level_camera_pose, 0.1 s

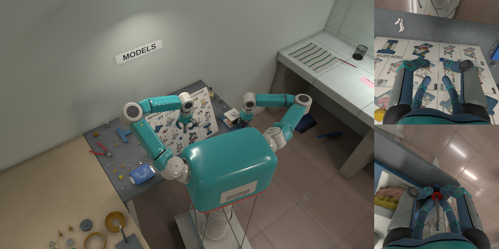R 382 1450 1227, 1 100 0, 37 -1 -93, 22, tips 0 -18 123, 18 0 123, 0 17 123, -17 0 123. L 10 1296 1065, 0 100 0, -6 0 -100, 38, tips 0 26 123, 26 0 123, 0 -26 123, -26 0 123. Base. Camera 1474, 1 77 64, 100 -2 0
R595862557501600500537499407022t500500500i500500500m500500500r500500500 L503824516500600500494500400038t500500500i500500500m500500500r500500500 B500500500

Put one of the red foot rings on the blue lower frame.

R595857557501600500537500407030t500496500i504500500m500504500r496500500 L503824516500600500494500400039i501500500
